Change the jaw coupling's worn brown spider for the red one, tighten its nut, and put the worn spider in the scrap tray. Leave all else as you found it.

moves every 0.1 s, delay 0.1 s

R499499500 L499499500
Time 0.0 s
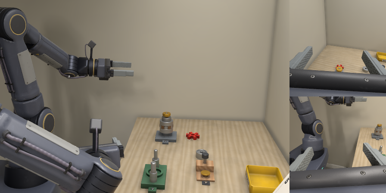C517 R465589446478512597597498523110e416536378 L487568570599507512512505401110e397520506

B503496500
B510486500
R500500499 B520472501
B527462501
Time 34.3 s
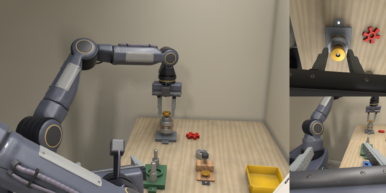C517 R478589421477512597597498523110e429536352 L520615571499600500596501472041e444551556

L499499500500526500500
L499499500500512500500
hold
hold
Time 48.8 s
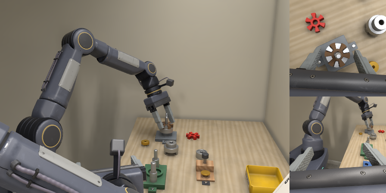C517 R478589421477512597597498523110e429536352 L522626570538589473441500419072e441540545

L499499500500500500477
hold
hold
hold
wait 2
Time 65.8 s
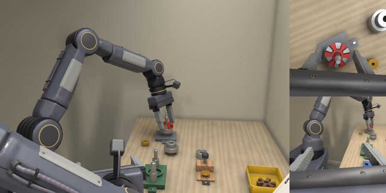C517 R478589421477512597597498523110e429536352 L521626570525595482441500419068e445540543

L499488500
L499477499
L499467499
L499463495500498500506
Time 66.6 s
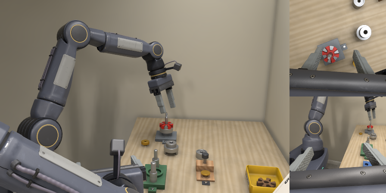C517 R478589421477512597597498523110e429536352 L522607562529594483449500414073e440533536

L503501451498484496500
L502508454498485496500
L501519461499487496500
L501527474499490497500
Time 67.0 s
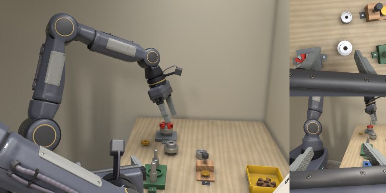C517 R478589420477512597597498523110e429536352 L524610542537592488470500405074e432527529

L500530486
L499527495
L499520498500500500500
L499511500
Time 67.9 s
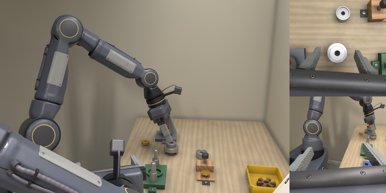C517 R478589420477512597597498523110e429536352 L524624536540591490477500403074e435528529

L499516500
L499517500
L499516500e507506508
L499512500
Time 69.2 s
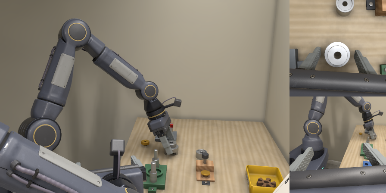C517 R478589420477512597597498523110e429536352 L524635536540591490477500403069e441532533

L500499500500500500460
L500499500500500500490
L499499500500500499490
L499499500500500499490
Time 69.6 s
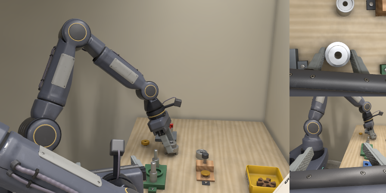C517 R478589420477512597597498523110e429536352 L524635536540591490476500403053e441532533

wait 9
L499500500
hold
hold
L499491500
L499480500
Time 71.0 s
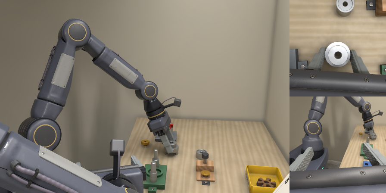C517 R478589420477512597597498523110e429536352 L524635536540591490476500403053e441532533

L500464500
L499451501
L499446504
L499446511
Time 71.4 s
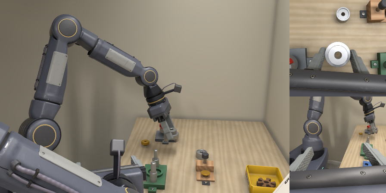C517 R478589420477512597597498523110e429536352 L524619537540591490477500403053e434528530

L497459525500500500500
L496472540
L496485550
L495494553
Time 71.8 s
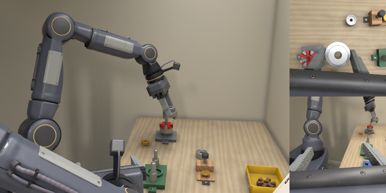C517 R478589420477512597597498523110e429536352 L523604549540591490477500403053e430526527

L495501549
L496503540
L497506527
L498507513
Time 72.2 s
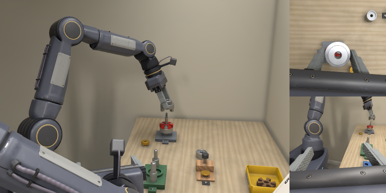C517 R478589421477512597597498523110e429536352 L522605569540591490477500403053e435529532

L498505504
hold
hold
hold
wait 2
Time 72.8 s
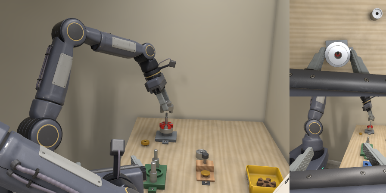C517 R478589421477512597597498523110e429536352 L521607571540591490477500403053e436531534

L499497498
hold
hold
hold
L499505500
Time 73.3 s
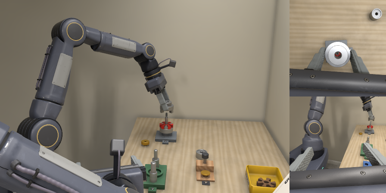C517 R478589421477512597597498523110e429536352 L522607571540591490477500403053e436531534

L499512500
L498517500
L498518500
L498518499e503505507
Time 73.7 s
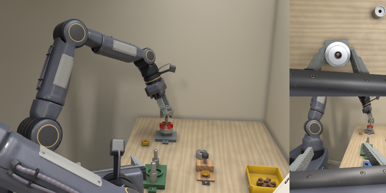C517 R478589421477512597597498523110e429536352 L522613571540591490477500403053e437531535

L499515499
L499511499
L499507499
L499505500
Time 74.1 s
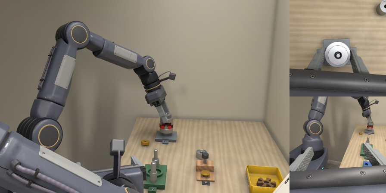C517 R478589421477512597597498523110e429536352 L522620571540591490477500403053e438533537

L499505500
L499504500
L499504500
hold
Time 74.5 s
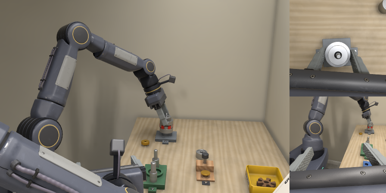C517 R478589421477512597597498523110e429536352 L522623571540591490477500403053e439534538

hold
L499498500
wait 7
L499498500500500500515
L499499500
hold
hold
hold
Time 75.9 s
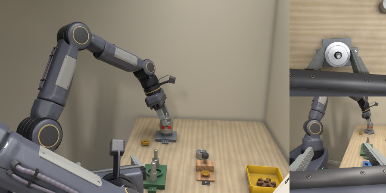C517 R478589420477512597597498523110e429536352 L522623571540591490477500403058e439534538

hold
hold
L499495499
L499488499
L497477498
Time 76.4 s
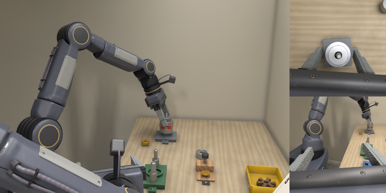C517 R478589421477512597597498523110e429536352 L522622571540591490477500403068e439534538

L495466497501499502484
L485468489502498508500
L471479477503497515500
L461493470504497520500
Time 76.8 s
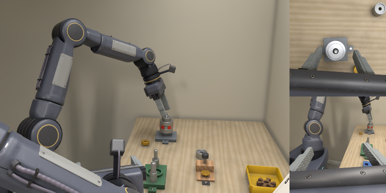C517 R478589421477512597597498523110e429536352 L519611569535593492478500402061e436530533

L459506469504496522500
L465520474504497519500
L475532481503498514500
L485538489501499508500
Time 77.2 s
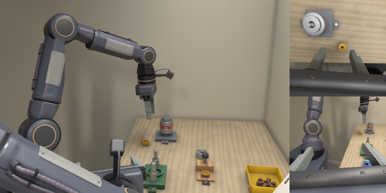C517 R478589420477512597597498523110e429536352 L503613556508600499483500401052e431527528

L494537496500499503500
L497532499
L498522500
L499511500
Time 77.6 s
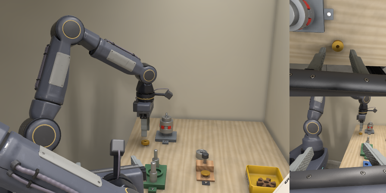C517 R478589420477512597597498523110e429536352 L500629554500600500484500401052e437529530

hold
hold
L499500499
L499504499
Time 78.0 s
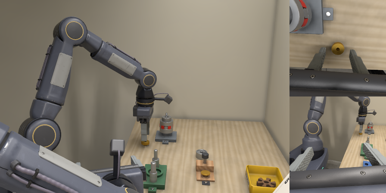C517 R478589420477512597597498523110e429536352 L499632554500600500485500401052e438530531

L499509499
L499512500
L499511500
L499509500
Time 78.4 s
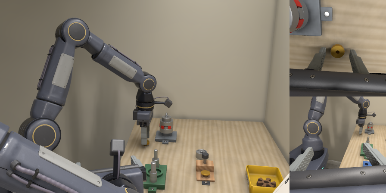C517 R478589420477512597597498523110e429536352 L499636554500600500484500401052e439531532

L499507500
hold
hold
L499499499500500500460
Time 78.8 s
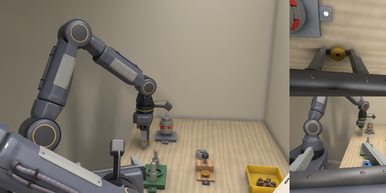C517 R478589420477512597597498523110e429536352 L499638554500600500485500401052e441531533

L499499499500500500460
L499499500500500500460
hold
L499500500500500500460
L499500499500500500465
hold
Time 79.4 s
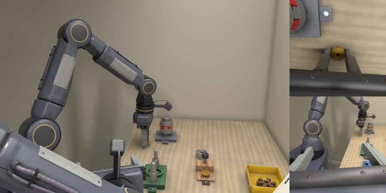C517 R478589420477512597597498523110e429536352 L499638554500600500484500401031e441531533

hold
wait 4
L499492500
L499483500
L499469500
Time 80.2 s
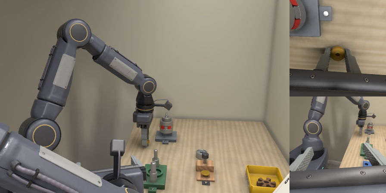C517 R478589421477512597597498523110e429536352 L499636554500600500484500401031e441531532

L499458500
L501451501
L504450504
L513455511500498500500
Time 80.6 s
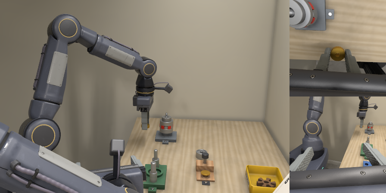C517 R478589420477512597597498523110e429536352 L500619554500600500484500401031e434528529

L522465519500495500500
L531479526500494500500e527514515
L535493529500494500500
L532502528500494500500
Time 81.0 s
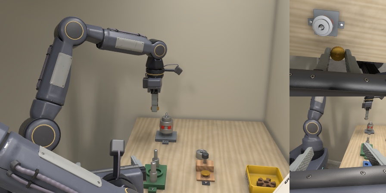C517 R478589420477512597597498523110e429536352 L511606563500600500491500400031e438530531

L525506521500495500500
L514509513501497499500
L506510505501498499500
L500506501
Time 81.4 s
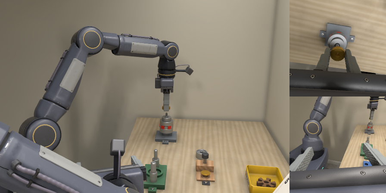C517 R478589421477512597597498523110e429536352 L520609571500600500497500400031e450538536

hold
hold
hold
L500499499
hold
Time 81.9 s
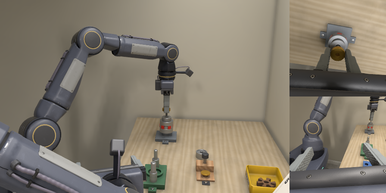C517 R478589421477512597597498523110e429536352 L520611571500600500498500400031e451538536

L499501499
L499503499
L499504500
L499504500
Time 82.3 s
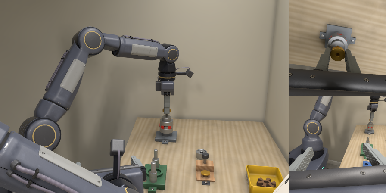C517 R478589421477512597597498523110e429536352 L521612571500600500498500400031e451538537

L499503499
L499503499
L499503499
L498503500
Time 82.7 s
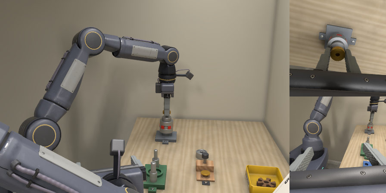C517 R478589421477512597597498523110e429536352 L521614571500600500498500400031e452538537

L498502500
hold
hold
L499501499500512500500
L499501499500526500500
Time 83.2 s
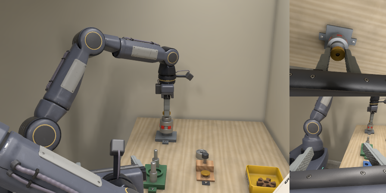C517 R478589420477512597597498523110e429536352 L521614571500600500496500400031e452538537

L499501499500539500500
L499501499500550500500
L499501500500555500500e497504509
L499501500500555500500
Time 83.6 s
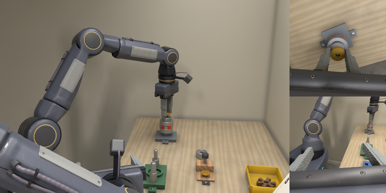C517 R478589420477512597597498523110e429536352 L521614571500600500438500421031e451539538

L499501500500556500500
L499501500500556500500
L499501499500557500500
L499501499500557500500
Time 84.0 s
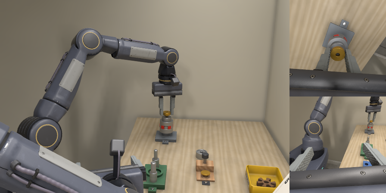C517 R478589420477512597597498523110e429536352 L521614571500600500400500492031e449540541

L499501500500555500500e497505508
L499501500500555500500
L499501500500556500500
L499501499500557500500
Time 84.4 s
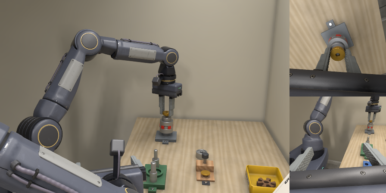C517 R478589420477512597597498523110e429536352 L520615571500600500426500568031e448542544

L499501499500556500500
L499501499500556500500e497506509
L499502499500555500500
L499502500500556500500
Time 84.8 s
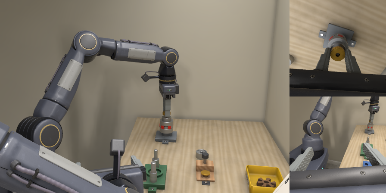C517 R478589420477512597597498523110e429536352 L520615571500600500499500600031e447543546

L499502499500557500500
L499502499500556500500
L499502499500555500500e497507509
L499502499500556500500
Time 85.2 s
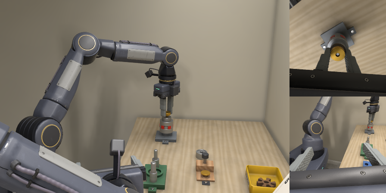C517 R478589420477512597597498523110e429536352 L520615571500600500573500568031e446545549

L499502499500556500500
L499502499500557500500
L499502499500556500500
L499502499500554500510e497509509
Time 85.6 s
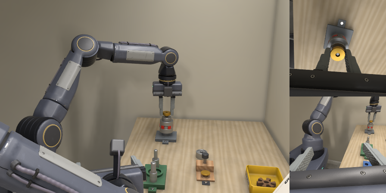C517 R478589420477512597597498523110e429536352 L520615571500600500600500492031e445547552

L499502499500541500509
L499502499500526500500
L499502499500513500500
hold
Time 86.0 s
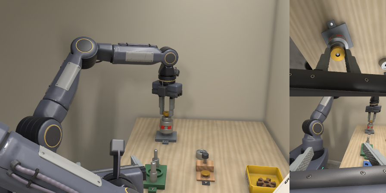C517 R478589420477512597597498523110e429536352 L520615571500600500583500444036e444550554

hold
hold
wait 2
L499499500500489500500
L499499500500475500500
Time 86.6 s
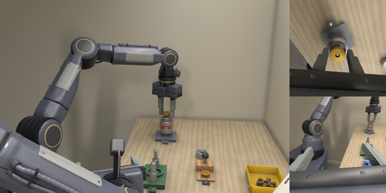C517 R478589421477512597597498523110e429536352 L521615571500600500582500442040e444550555

L499499499500461500500
L499499499500450500500
L499498500500445499500
L499498500500446499500e501495495
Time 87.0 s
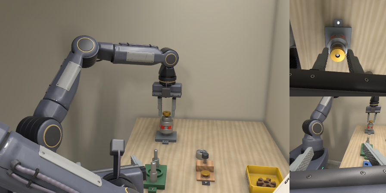C517 R478589421477512597597498523110e429536352 L521616571499600500600501493040e445548552

L498499499500445500500
L498499500500444500500
L499498500500445500500
L499499499500445500500
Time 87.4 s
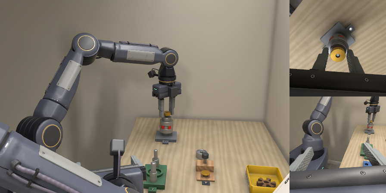C517 R478589421477512597597498523110e429536352 L520615571500600500573500568040e446545549

L499499499500445500500e503498496
L499499500500446500500
L499499500500444500500
L499498499500445500500
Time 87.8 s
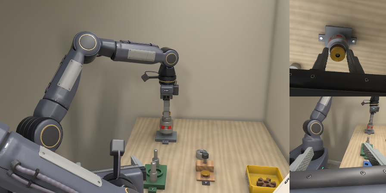C517 R478589421477512597597498523110e429536352 L520615571500600500499500600040e447544547

L499498500500446500500
L499499500500445500500
L499499499500444499500e502498496
L499499499500444500500
